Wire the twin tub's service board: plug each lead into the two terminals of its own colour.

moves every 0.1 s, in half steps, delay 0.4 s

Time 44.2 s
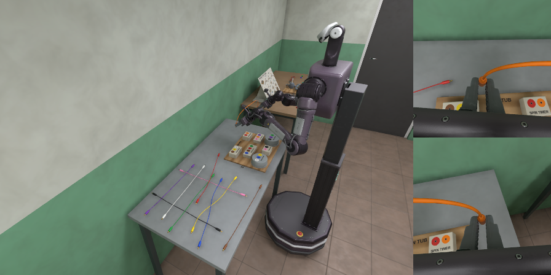C534 R595716673443568545562500579011e712694628 L544716609443569545562500579011e617693506

R429572424491486486500 L536494493485486479500
R439578446491488489500 L526496494490490485500
R464582473492492494500 L517496496495494491500
R491580492495494497500
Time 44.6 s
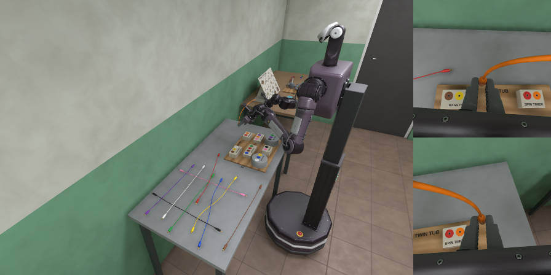C534 R586722660444572540558499582011e706694630 L550715609447577536556500583011e612693507

R504570499
R506556501
R504532502
R501514502
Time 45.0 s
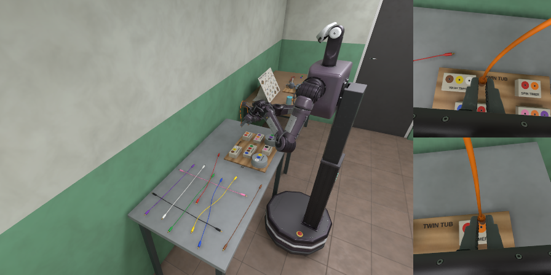C534 R574742651447579531551500586011e693696624 L554715608454584527550500586011e603691510

hold
hold
hold
hold
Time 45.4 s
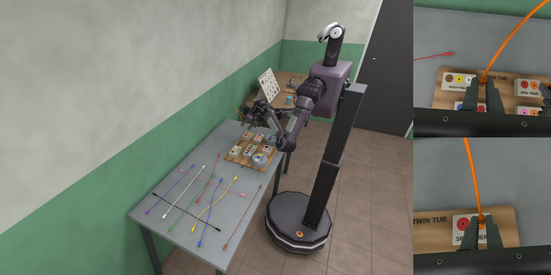C534 R575750651447579531550500586011e693696622 L555715608453584527550500586011e603691510

hold
hold
L503500500
L504500502
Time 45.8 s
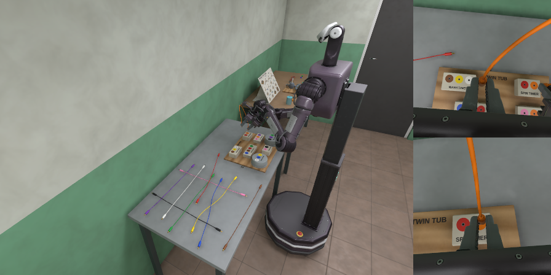C534 R575751651447579531551500586011e692696622 L554715608453584528550500586011e603691510

hold
hold
hold
hold
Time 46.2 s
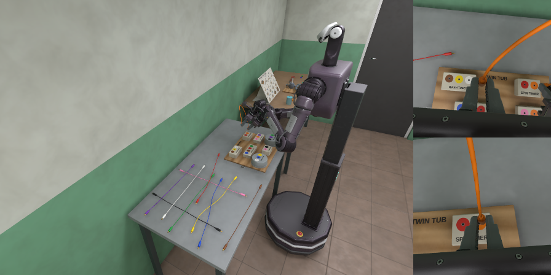C534 R575751651447579531551500586011e692696622 L555715608453584527550500586011e603691510

hold
R500502497
R499506496
R498510494
R496514493
R498516494
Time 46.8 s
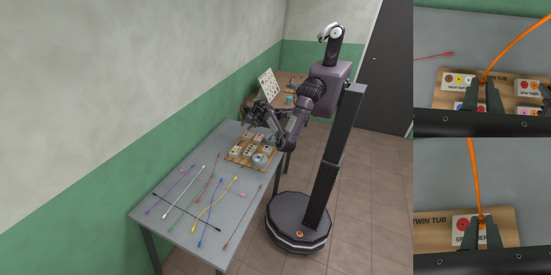C534 R575751651447579531551500586011e692696622 L555715608453584528550500586011e603691510

R502516499
R503512500
R503508500
hold
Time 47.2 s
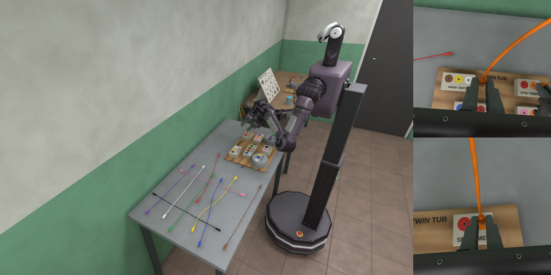C534 R574753650447579531551500586011e691696622 L555715608453584528550500586011e602691510

hold
R504506499
R504512499
R504518499500500497500
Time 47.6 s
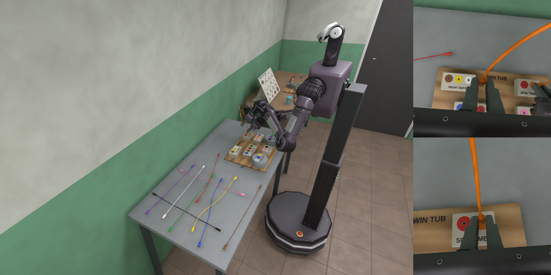C534 R573756650446579531551500586011e691696621 L555715608453584528550500586011e603691510

R504522499
R504524499499500496500
R504522499498500494500
R504520499
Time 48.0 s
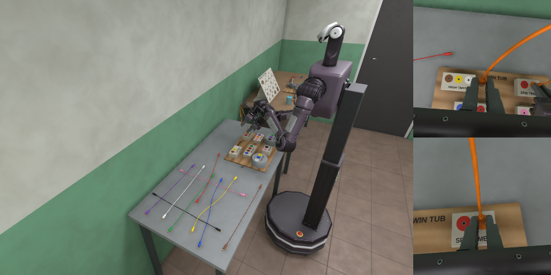C534 R573757650446578531551500586011e690696621 L555715608453584528550500586011e603691510

hold
R504514499
R503508500497500497500
R503502500499500498500 L500498500
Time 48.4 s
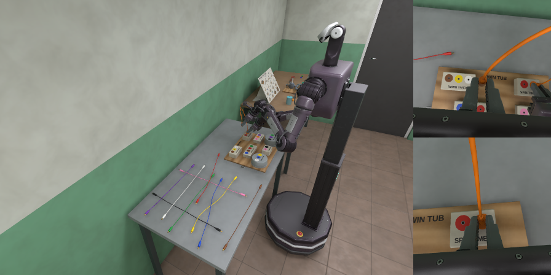C534 R573758650446578532551500586011e689696621 L555715608453584528550500586011e603691511

R503496500
R501494502
hold
hold
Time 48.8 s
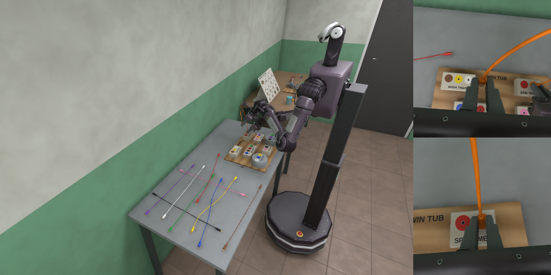C534 R573758650447579532551500586011e690696621 L555715608453584528550500586011e603691511

hold
hold
R502494499501500502510
R502494499501500502508
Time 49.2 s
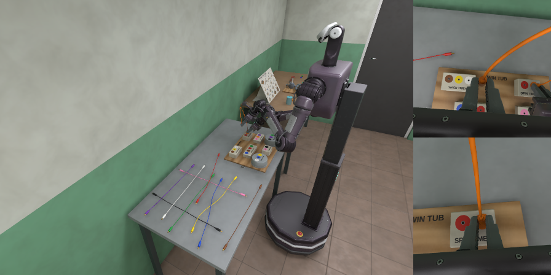C534 R573758650448579531551500586011e690696621 L554715608453584528550500586011e602691510

hold
hold
hold
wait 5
R509496498
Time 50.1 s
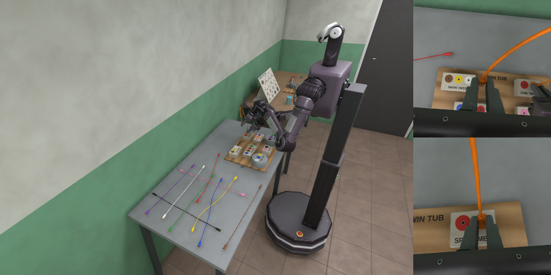C534 R573758650448579531551500586012e690696621 L555715608453584528550500586011e602691510

R516480492
R525458487
R533432483
R528414484
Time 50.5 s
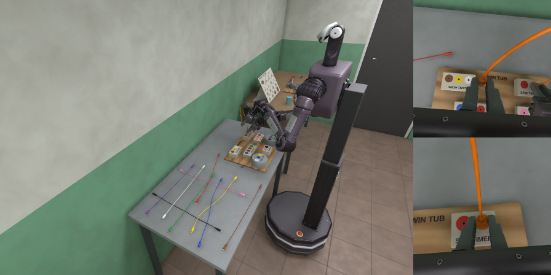C534 R573757650447579531551500586019e690696621 L555715608453584528550500586011e603691510

R518402490501500502500
R507400496503500503500e503496534
R500402500503500503500e492494540
R505410512503500503500 L509498505
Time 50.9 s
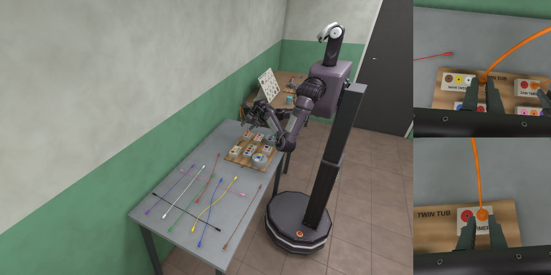C534 R579746647447579531551500586019e696696622 L555715608453584528550500586011e603691510

R517426527502500506500 L527498514501500502500
R534452553 L555496532
R551478583 L586496550503500503500
R563492606 L608502561502500506500
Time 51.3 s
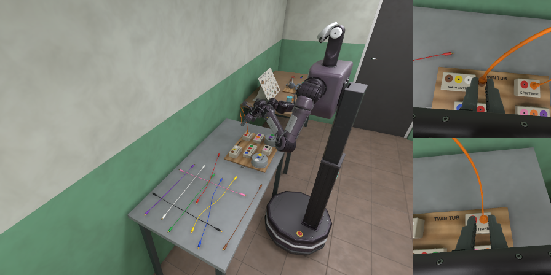C534 R580724646445577532550500586019e698695628 L555715608453584528550500586011e603691511

R569498617 L616512567
R571500616 L611528571503502503500
R567502605 L601552574504502505500
R554502580e445496475 L575574568504500505500
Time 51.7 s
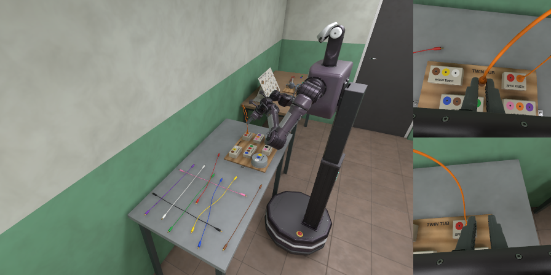C534 R590715664444576533550500586019e704696618 L572715618451582529550500586011e583682518

R533500548e473500505 L543586555
R516496523 L520592533503502500500
R507496505 L505594512
L500586500
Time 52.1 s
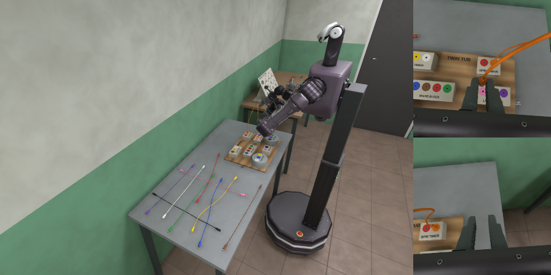C534 R602716684443576532550501586019e695696603 L591724632448580530551501586011e579678535

R499498496 L499574496
L500552497
L500528497500500500500
L502510499
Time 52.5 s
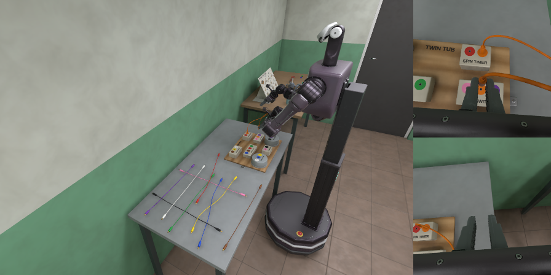C534 R605716689443576533550500586019e691696603 L594746639447579531551500586011e591686542

hold
hold
hold
hold
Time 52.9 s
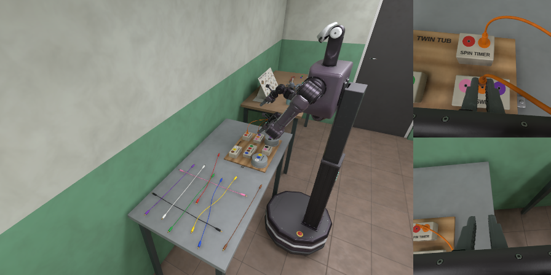C534 R605716689444576533550500586019e691696603 L594754639447579531551500586011e595688541

hold
R500498497 L499498496
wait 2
R502498496
hold
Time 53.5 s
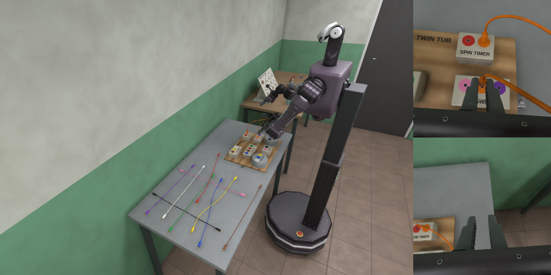C534 R605716689444576533550500586019e691696603 L594754639447579531551500586011e595688541

hold
L503502497
L504506499
L506512501
L507516502
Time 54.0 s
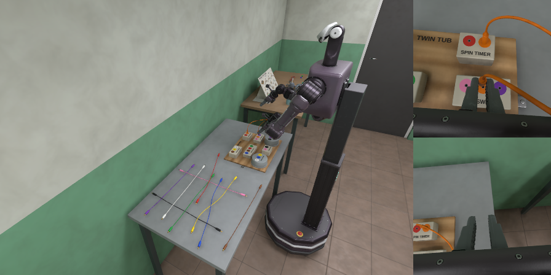C534 R605716689444576533551500586019e691696603 L594754639447579531551500586011e595688541

L504518502
L502518499
L500514497
L500508497
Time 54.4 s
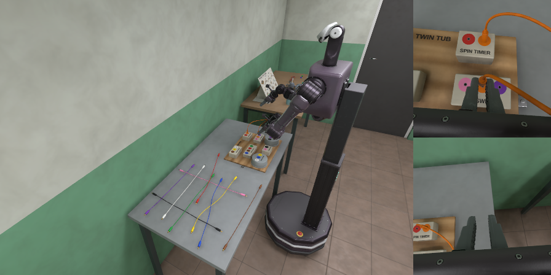C534 R605716689444576533551500586019e691696603 L594756639447579531551500586011e597688542

hold
hold
hold
hold
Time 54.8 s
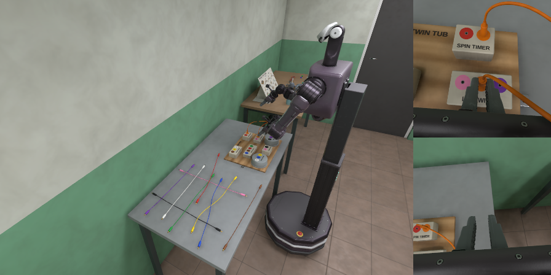C534 R605716689444576533551500586019e691696603 L595759639447579531551500586011e598689542

L502506496
L502512496
L502516496
L503520495497500500500
L503524495496500498500
R500500500 L503522495
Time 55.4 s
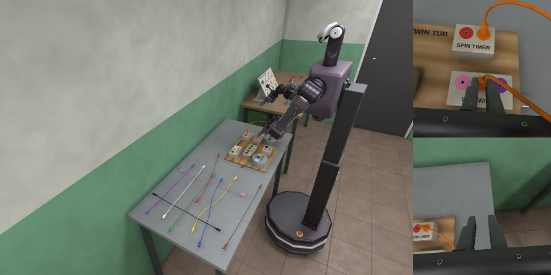C534 R605716689444576533551500586019e691696603 L595760639447579532551500586011e598689542

hold
L503520495495502497500
L502514496
L503508497497502497500
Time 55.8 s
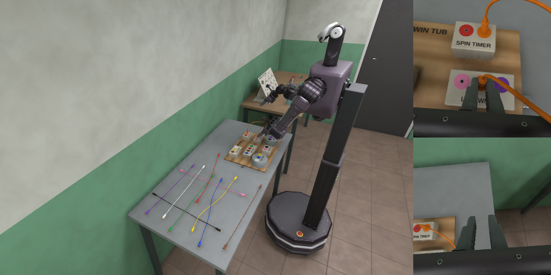C534 R605716688444576533550500586019e691696603 L595762639446578531550500587011e600689543

L503502497
L503496497
L503494497
hold
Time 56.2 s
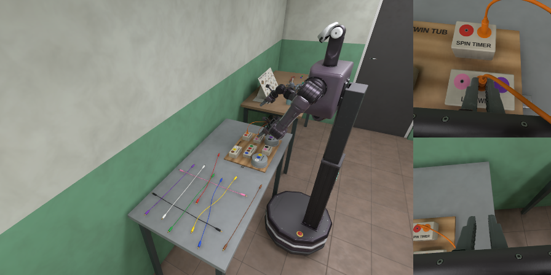C534 R605716689444576533550500586019e691696604 L594762639446578531550501586011e600689543

L503494497503500500500
hold
hold
hold
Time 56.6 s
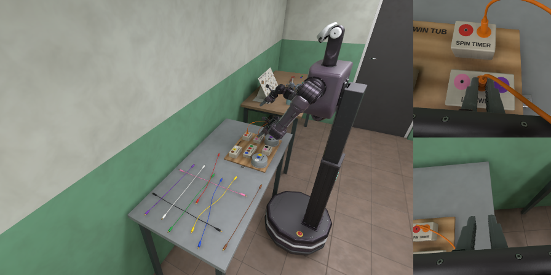C534 R605716689444576533551500586019e691696603 L594762639447579531551501586011e599689543

L503494500500500500510
L503494500500500500508
hold
L503496497
L504494492
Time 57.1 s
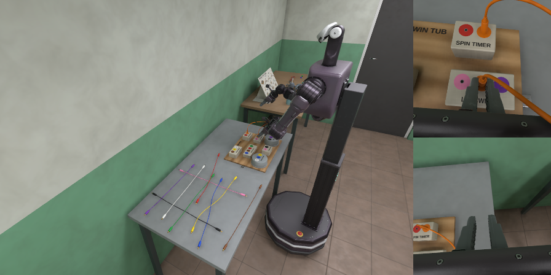C534 R605716689444576533551500586019e691696603 L594762639447579531551500586011e599689542

L511480488
L521456485
L530428483
L526406484
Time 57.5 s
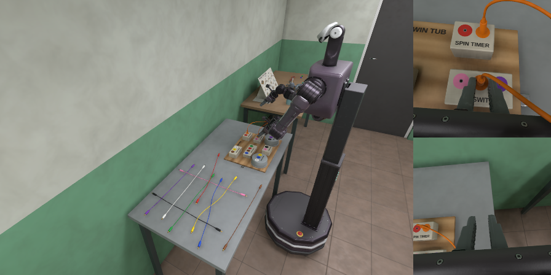C534 R605716689444576533551500586019e691696603 L595761639447579531551500586019e599689543

L517394489
L508390494
L502390496
L489400493
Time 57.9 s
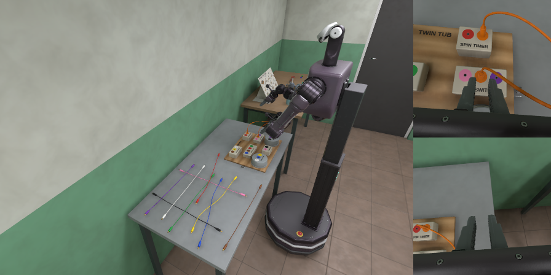C534 R605716689444576533550500586019e691696603 L600749636447579532551500586019e594687542

L473418486
L444444471
L410474455
L389492445
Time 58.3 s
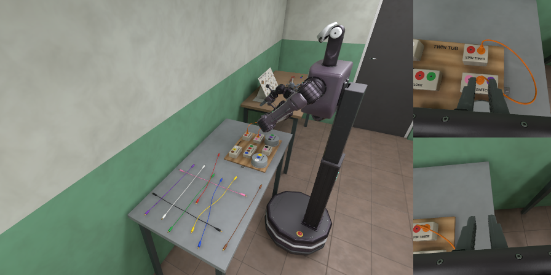C534 R605716689444576533550500586019e691696603 L601723635447579532551500586019e580676548

L380498441
L384498443
L393498446
L416500458
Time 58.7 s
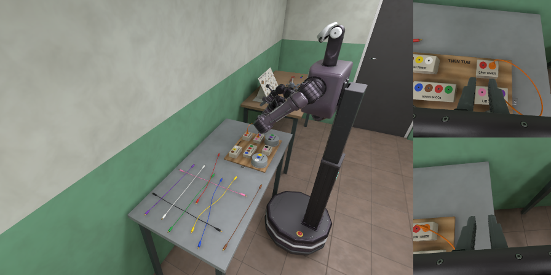C534 R605716689444576533550500586019e691696603 L583716627447579531551500586019e576676532

L448502473
L477500488
hold
hold
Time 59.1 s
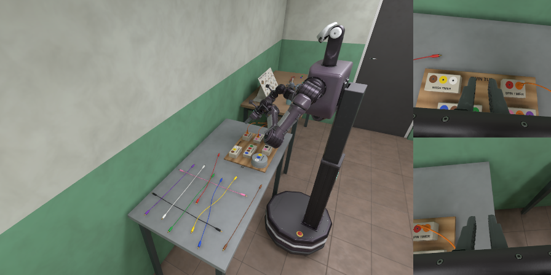C534 R605716688444576533550500586019e691696603 L559716615447579531551500586019e591686513

hold
hold
hold
hold
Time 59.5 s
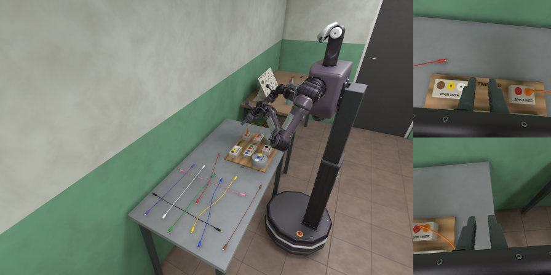C534 R605716689444576533551500586019e691696603 L556716614447579531551500586019e595688511

L503498500
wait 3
L503498500
Re514504517
hold
